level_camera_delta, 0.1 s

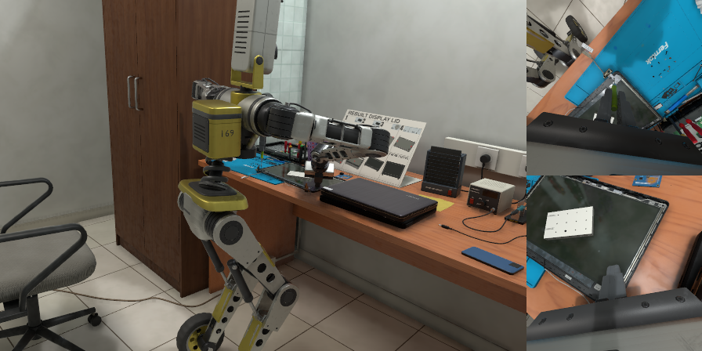R 245 548 1725, 7 78 62, 99 2 -14, 0. L 15 451 1907, -2 100 2, 25 -2 97, 10. Base. Camera 1320, 1 29 96, 100 -4 0

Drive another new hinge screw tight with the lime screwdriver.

R500502501500500500500 L501501501498556502490 B500500500
